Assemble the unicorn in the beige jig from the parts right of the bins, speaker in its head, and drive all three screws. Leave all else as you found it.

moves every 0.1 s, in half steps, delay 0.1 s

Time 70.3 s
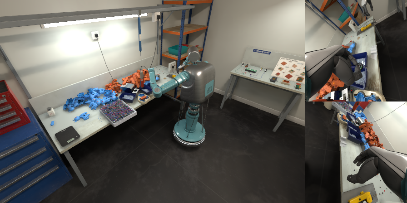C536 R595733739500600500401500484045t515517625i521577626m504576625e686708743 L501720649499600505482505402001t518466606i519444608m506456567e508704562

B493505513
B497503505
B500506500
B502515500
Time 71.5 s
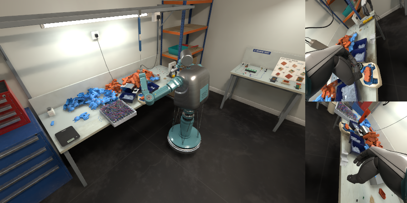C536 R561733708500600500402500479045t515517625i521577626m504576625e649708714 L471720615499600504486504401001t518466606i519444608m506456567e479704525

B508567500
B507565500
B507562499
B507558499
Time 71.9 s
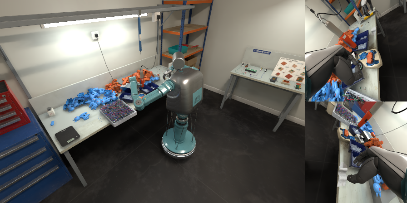C536 R541733691500600500402500479045t515517625i521577626m504576625e632708699 L451721598499600504486504401001t518466606i519444608m506456567e462704510

B506553500
B505546500
B504538500
B503529500
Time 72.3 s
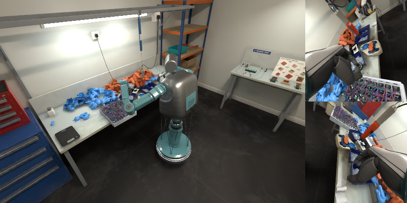C536 R523733676500600500402500480045t515517625i521577626m504576625e614708684 L433721582499600505486504401001t518466606i519444608m506456567e444704495

B502519500
B501509500
hold
hold
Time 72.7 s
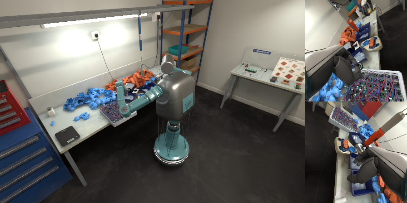C536 R516733670500600500402500480045t515517625i521577626m504576625e607708677 L425721576499600505486504401001t518466606i519444608m506456567e437704489

hold
hold
hold
Li501502499m500500501
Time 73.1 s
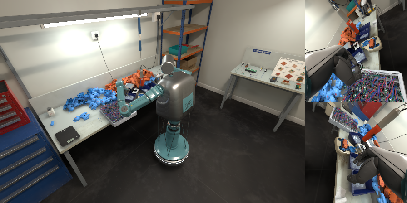C536 R516733670500600500402500480045t515517625i521577626m504576625e607708678 L426721576499600504486504401001t518466606i519444608m506456567e437704489

hold
hold
hold
hold
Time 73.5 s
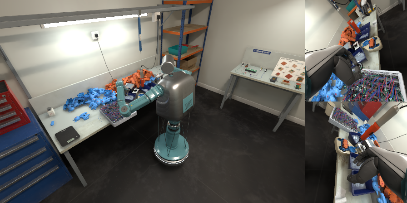C536 R516733670500600500402500480045t515517625i521577626m504576625e607708678 L426721576499600504486504401001t518466606i519444608m506456568e437704489

hold
hold
hold
hold
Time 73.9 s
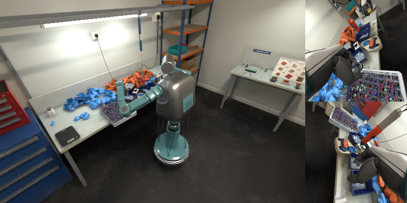C536 R516733670500600500402500480045t515517625i521577626m504576625e607708678 L426720576499600504486504401001t518466606i519444608m506456568e437704489

hold
hold
hold
hold
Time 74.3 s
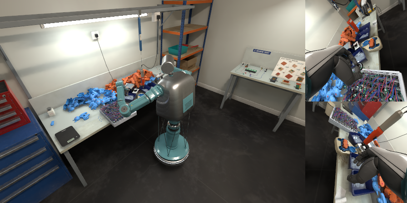C536 R516733670500600500402500480045t515517625i521577626m504576625e607708678 L426721576499600504486504401001t518466606i519444608m506456568e437704489

hold
hold
hold
hold
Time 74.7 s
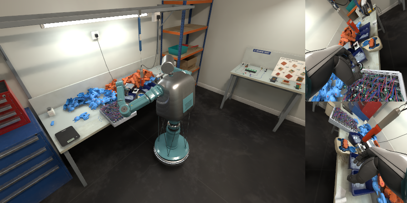C536 R516733670500600500402500480045t515517625i521577626m504576625e607708678 L426721576499600504486504401001t518466606i519444608m506456568e437704489

hold
hold
hold
hold
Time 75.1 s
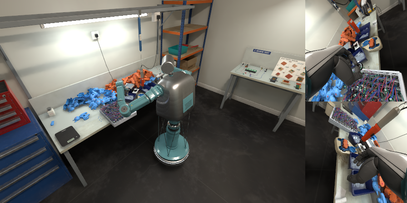C536 R516733670500600500402500480045t515517625i521577626m504576625e607708678 L426720576499600504486504401001t518466606i519444608m506456568e437704489

hold
hold
hold
hold
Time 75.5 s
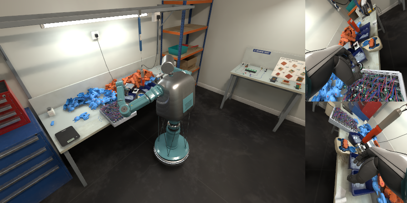C536 R516733670500600500402500480045t515517625i521577626m504576625e607708678 L426721576499600504486504401001t518466606i519444608m506456568e437704489

hold
hold
hold
hold
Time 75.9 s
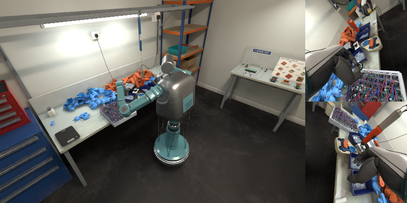C536 R516733670500600500402500480045t515517625i521577626m504576625e607708678 L426720576499600504486504401001t518466606i519444608m506456568e437704489

hold
hold
hold
hold
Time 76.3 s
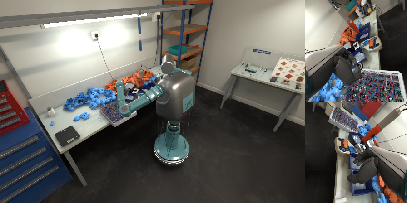C536 R516733670500600500402500480045t515517625i521577626m504576625e607708678 L426720576499600504486504401001t518466606i519444608m506456568e437704489

hold
hold
hold
hold
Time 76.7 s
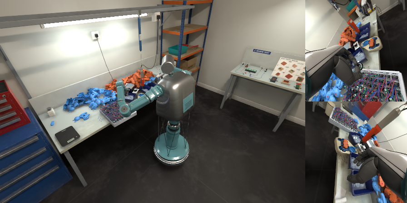C536 R516733670500600500402500480045t515517625i521577626m504576625e607708678 L426720576499600504486504401001t518466606i519444608m506456568e437704489

hold
hold
hold
hold
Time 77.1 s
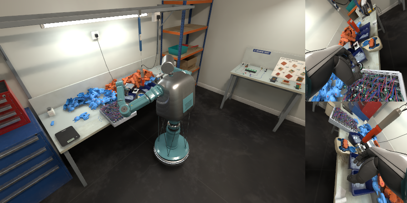C536 R516733670500600500402500480045t515517625i521577626m504576625e607708678 L426720576499600504486504401001t518466606i519444608m506456568e437704489

hold
L509516527501494494500
L521534556501490490500
L529546575501486486500
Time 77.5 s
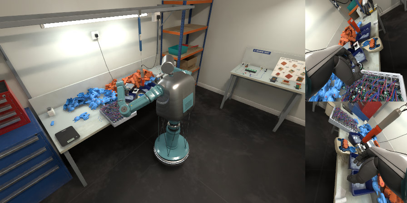C536 R516733670500600500402500480045t515517625i521577626m504576625e607708678 L427723580502600505489505401001t518466606i519444608m506456568e437705490

L530550581504484484500
L532552585504482484500
L534554586502482484500t501496498i500502499
L534552586504482484500i500503499m500500499
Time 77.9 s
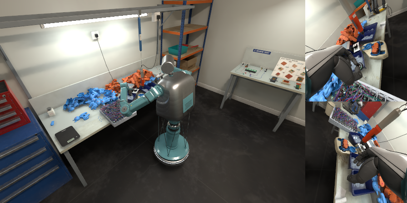C536 R516733670500600500402500480045t515517625i521577626m504576625e607708678 L436735600514599507503506400001t518466606i519444608m506456568e436718508

L532552585504484484500m500500498
L532554585504484484500i500504498m500500497
L532554585504482484500t501495498m500500497
L534554586504482484500i501505498
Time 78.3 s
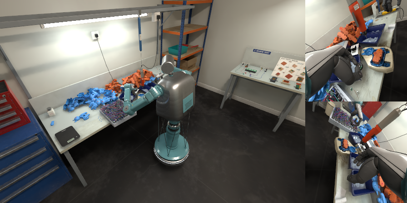C536 R516733670500600500402500480045t515517625i521577626m504576625e607708678 L443746619525596511516507402001t518465606i518444609m507456565e441728522

L534554584504482484500m500499498
L532554583501482486500
L532554585501482486500
L532552585504484484500
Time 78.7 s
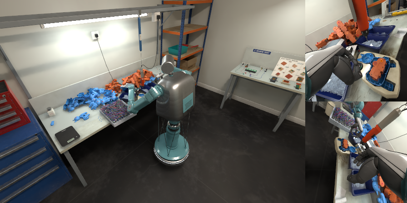C536 R516733670500600500402500480045t515517625i521577626m504576625e607708678 L451758637534593516529505405001t518465606i519444609m507455563e448734537

L530552581504484484500
L526546567503486488500
L519540550503488490500
L509534527
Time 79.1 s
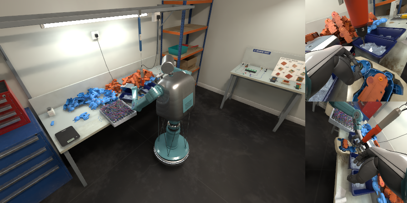C536 R516733670500600500402500480045t515517625i521577626m504576625e607708678 L457767652542588521539504408001t518465606i519444609m507455563e456737549

L501528508t500496498
L498516500t500497499i500503498m500501501
Lm500501503
hold
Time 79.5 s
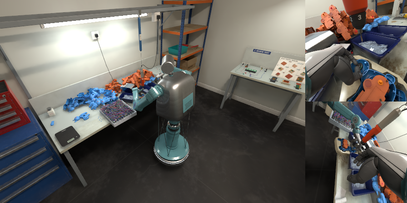C536 R516733670500600500402500480045t515517625i521577626m504576625e607708678 L457771653542588522540504408001t518465606i518444609m507456564e458738549

Lm500501503
hold
hold
L500506498503498492500
L498510498505498486500
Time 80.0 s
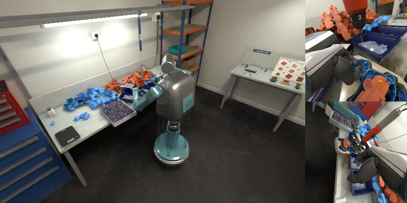C536 R516733670500600500402500480045t515517625i521577626m504576625e607708678 L457771653542588522540504408000t518465606i518444609m507457567e458738549

L498510498
L498508498502500496500
L496506498
L494506495i501504498
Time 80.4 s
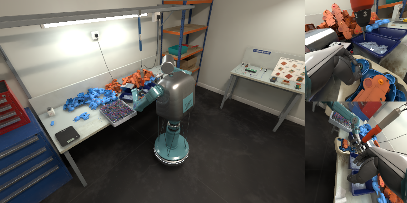C536 R516733670500600500402500480045t515517625i521577626m504576625e607708678 L457772653547585525541504409000t518465607i518444609m507457567e458739548

Lt500496498i501504497m500499500
Li501505497m500499499
L498506498t500495498m500499498
Lm500500497
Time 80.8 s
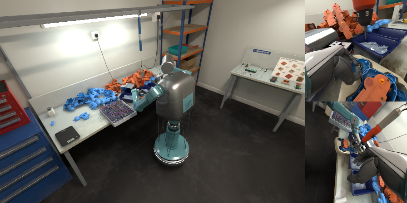C536 R516733670500600500402500480045t515517625i521577626m504576625e607708678 L457772653547584525541504409001t519465606i519444608m507456566e458739548

Lm500500497
hold
Lt500496498i501504498
Lt500499499i500501499m500500501
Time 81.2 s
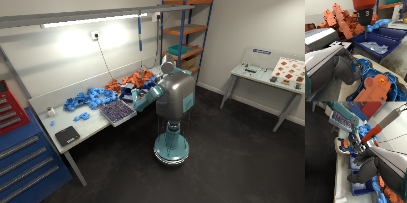C536 R516733670500600500402500480045t515517625i521577626m504576625e607708678 L457772653547584525541504409001t519465607i519444608m507456563e458739548

Lt500501500i500499500
Lt500502500i500498500
Lt500503500i500497500
Lt499504500i499497500
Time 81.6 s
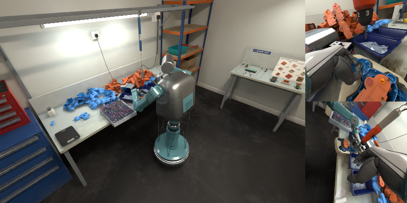C536 R516733670500600500402500480045t515517625i521577626m504576625e607708678 L456772653547584525541504409001t519466606i519444608m507456564e458739548

Lt499506501i499493500m500500502
Lt498506502i499493500m500501506
Lt497506502i499494500
Li499496500m500500505
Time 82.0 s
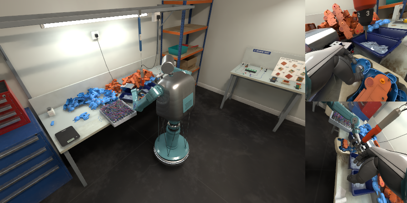C536 R516733670500600500402500480045t515517625i521577626m504576625e607708678 L456772653547584525541504409008t520469606i518438608m507456566e458739548

L500504498t498501501i500499500m500499508
L500492498t498499500i500502499m500500505
L498478500t500496499i501505499m500500499
L498468502t500496498i501505498m500500497
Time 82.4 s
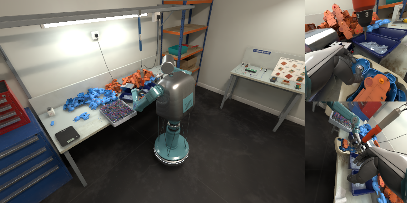C536 R516733670500600500402500480045t515517625i521577626m504576625e607708678 L457772653547585525541504409010t517471607i518435608m507457575e458739548

L502474500m500500497
L502486500t500501501i500498501m500500502
L500496500i499497502
hold
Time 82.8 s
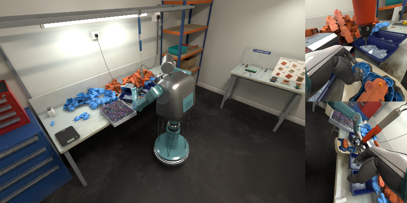C536 R516733670500600500402500480045t515517625i521577626m504576625e607708678 L456767653547585525541504409005t518468605i518439606m507457572e457738548

hold
L514492479
L528482456
L535478445
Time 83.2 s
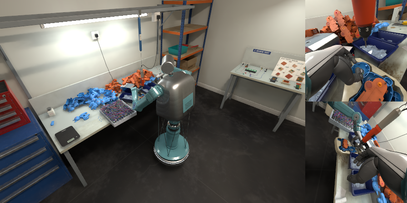C536 R516733670500600500402500480045t515517625i521577626m504576625e607708678 L457766651547585525541504409008t518469606i518437608m507457574e457738546

L535480445
L528484458
L519490474
L509496487
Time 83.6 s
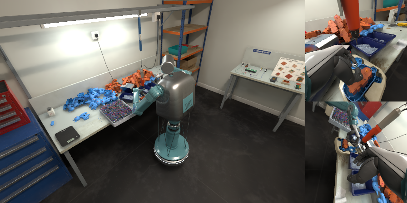C536 R516733670500600500402500480045t515517625i521577626m504576625e607708678 L464762640547585525541504409008t518469607i518437608m507457574e457742536

hold
hold
hold
Lt504498501i500497501m500500502
Lt524486502i498481509m499500514
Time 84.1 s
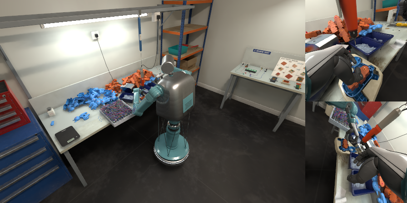C536 R516733670500600500402500480045t515517625i521577626m504576625e607708678 L465761639547585525541504409008t518469607i518437608m507457574e457742535

Lt542469495i501448507m497471546
Lt543453482i506433494m497419544
Lt523446470i509443481m499398516
Lt496452468i508473485m501421487
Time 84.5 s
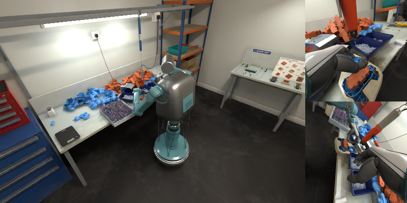C536 R516733670500600500402500480045t515517625i521577626m504576625e607708678 L466761639547585525541504409019t558443605i518389617m504431620e457742535

Lt491471479i505491492
Lt496490491i501502502m500492493
Lt499506504i494522517m499519511
Lt493522513i491556527m499567515
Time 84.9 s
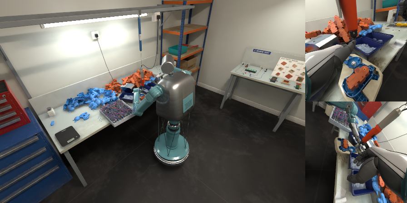C536 R516733670500600500402500480045t515517625i521577626m504576625e607708678 L465761639547585525541504409026t560398574i526361601m504353608e457742535

Lt481536514i492579520m501596484
Lt469544503i497567507m503579458
Lt471537495m502538456
Li501513498
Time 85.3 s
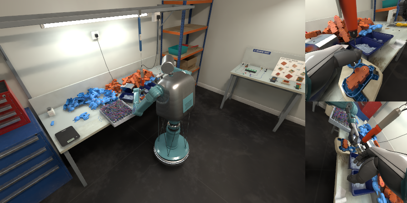C536 R516733670500600500402500480045t515517625i521577626m504576625e607708678 L466761639547585525541504409000t542430588i516435628m505447601e457742535

Lm500502493
Lt497503499m500501495
L493502511t498502499i500504499
L479508534i500503499
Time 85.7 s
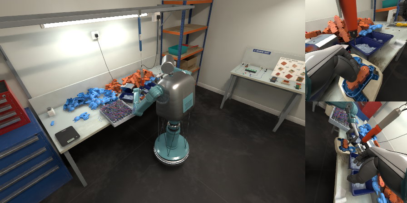C536 R516733670500600500402500480045t515517625i521577626m504576625e607708678 L465761639547585525541504409000t524454582i517449626m506457577e457742535

L469514553
L464516561t498501499
L469522551
L481530530
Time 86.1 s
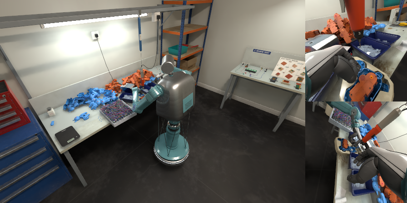C536 R516733670500600500402500480045t515517625i521577626m504576625e607708678 L459764650548584524541504409000t521455581i517452625m506457575e457738546

L491532513
L498526504
L500518500
L500510496
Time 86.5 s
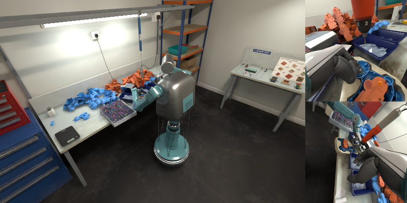C536 R516733670500600500402500480045t515517625i521577626m504576625e607708678 L457770653548584525541504409000t521456580i517452625m506457575e458739548

L502504496i500501500
L503504494498500500500
hold
L500506496
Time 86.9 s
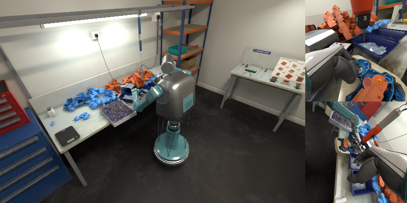C536 R516733670500600500402500480045t515517625i521577626m504576625e607708678 L457771652547585525541504409000t521456580i517451625m506457575e458739547

L500496498i500502499
L500480500
L500468502
L500470502
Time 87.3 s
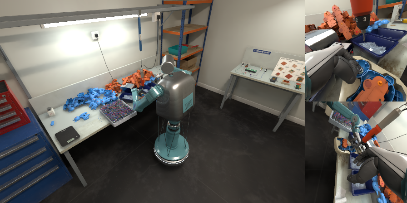C536 R516733670500600500402500480045t515517625i521577626m504576625e607708678 L457769652547585524541503409000t521456580i518455623m506457575e457738547

L500480500
Li499496501
hold
Li500498501
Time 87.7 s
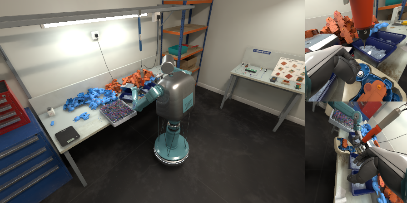C536 R516733670500600500402500480045t515517625i521577626m504576625e607708678 L457765652547585524541503409000t521456580i518455623m506457575e456738547

hold
hold
L495488471500504504500i499498501
L488476439499508508500
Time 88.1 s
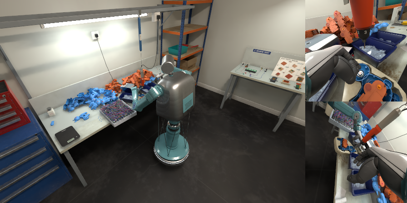C536 R516733670500600500402500480045t515517625i521577626m504576625e607708678 L457765651547585524540503409000t521456580i518453624m506457575e456738548

L482470414497510512500
L481466406497512514500
L481464404496514516500
L479464404496516516500
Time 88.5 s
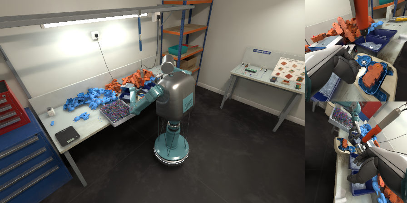C536 R516733670500600500402500480045t515517625i521577626m504576625e607708678 L453758633541589519533505406000t521456580i517453624m506457575e451737534

L477464403494518520500
L475462405494520522500
L474462409494522524500
L472464415492524525500
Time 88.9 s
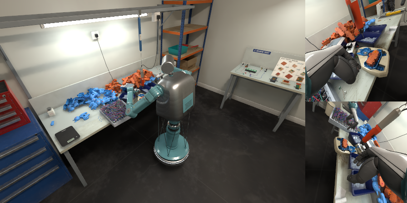C536 R516733670500600500402500480045t515517625i521577626m504576625e607708678 L448751612529595512520506402000t521456580i517453624m506457575e444732517

L474466419492524525500
L473466421494524526500
L477468425494524524500
L478472434494520522500
